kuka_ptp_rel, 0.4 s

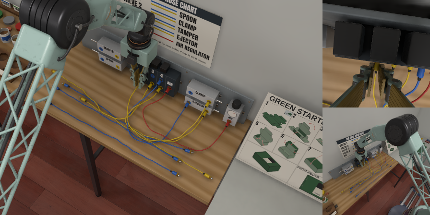R joints 4 45 89 0 47 2, 888 -53 917, 0 0 -100, -10 -100 0, 11. Torso joints 86. Base. Camera 33 -484 2098, 54 20 -82, 42 -91 5

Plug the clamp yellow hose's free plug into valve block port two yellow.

PTP_REL {A1 0.03, A2 0.77, A3 -1.70, A4 -0.01, A5 0.95, A6 -0.02}
GRIP(0.1)
